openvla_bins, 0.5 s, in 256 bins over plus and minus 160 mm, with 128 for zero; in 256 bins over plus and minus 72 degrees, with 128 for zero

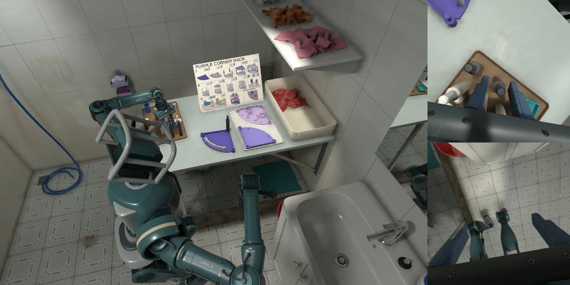R 135 275 1071, 6 67 74, 20 72 -67, 110. L -247 -90 1558, 28 82 51, -75 51 -42, 35. Base. Camera 1165, -6 -67 -74

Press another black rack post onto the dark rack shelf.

128 128 128 128 128 128 255 129 135 136 128 128 128 0 128 128 128
